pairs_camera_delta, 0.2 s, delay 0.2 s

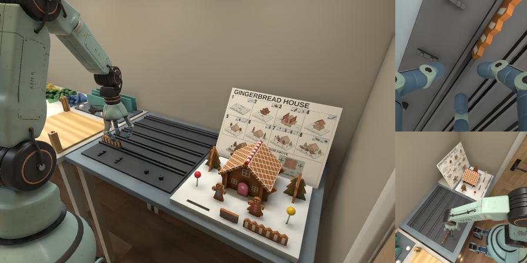R -327 17 944, 0 88 47, 50 -41 76, 43, tips 0 -30 146, 25 15 146, -25 15 147. Base. Camera 573, 1 -87 -49

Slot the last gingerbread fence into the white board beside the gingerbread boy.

position x=-57 y=-8 z=+55 rotation rx=+0.4 ry=-0.2 rz=+0.4 grip=-1 thumb thumb_x=+0 thumb_y=+0 thumb_z=+0 index index_x=+0 index_y=+0 index_z=+0 middle middle_x=+0 middle_y=-1 middle_z=-1 | base forward=+0 left=+0 turn_left=+0.0
